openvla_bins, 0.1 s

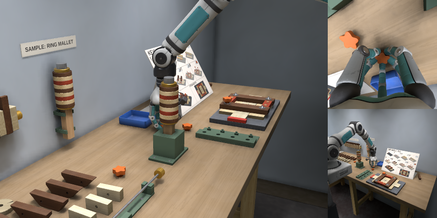R 5 61 1219, 1 95 32, -97 -7 25, 25, tips 0 -20 148, 20 -6 148, 12 17 148, -12 17 148, -19 -6 147. Base. Camera 1309, -1 -95 -32

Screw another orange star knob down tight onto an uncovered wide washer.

128 128 128 128 128 128 13 128 132 125 123 130 124 124 124 124 131 124 124 134 130 124 128 128 128
